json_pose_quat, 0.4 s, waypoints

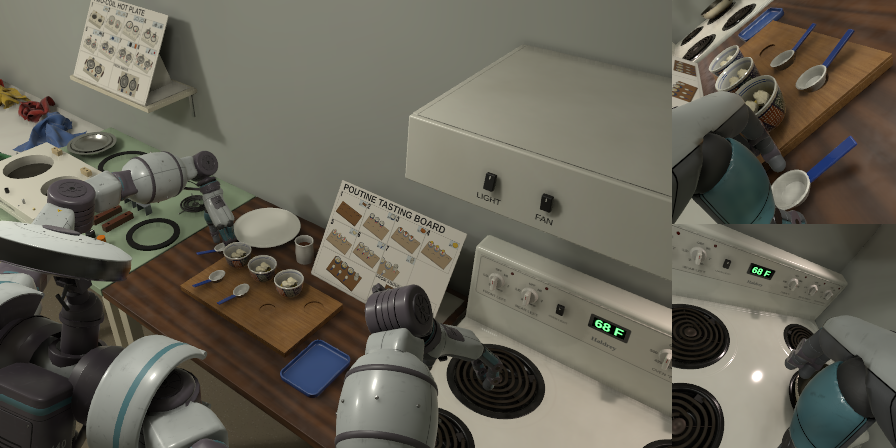R 341 -639 327, -1 0 -100, 63 -78 0, 119, tips 21 -14 152, 30 130 154, 6 130 155. L 856 221 28, 0 0 -100, 45 90 0, 30, tips 21 -23 153, 22 -93 154, 8 -54 93. Camera -456 -780 1248, 74 34 -58, 41 -91 -1
{"right": {"position": [0.341, -0.639, 0.327], "rotation": [0.000, 0.943, 0.333, -0.004], "gripper": 0.119, "thumb": [0.021, -0.014, 0.152], "index": [0.030, 0.130, 0.154], "middle": [0.006, 0.130, 0.155]}, "left": {"position": [0.856, 0.221, 0.028], "rotation": [0.002, -0.229, -0.974, 0.000], "gripper": 0.030, "thumb": [0.021, -0.023, 0.153], "index": [0.022, -0.093, 0.154], "middle": [0.008, -0.054, 0.093]}}

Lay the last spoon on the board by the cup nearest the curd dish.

{"right": {"rotation": [0.000, 0.942, 0.335, 0.000]}, "left": {"position": [0.856, 0.219, 0.025], "rotation": [0.001, -0.221, -0.975, -0.001], "thumb": [0.021, -0.022, 0.153], "index": [0.021, -0.093, 0.154], "middle": [0.009, -0.054, 0.091]}}
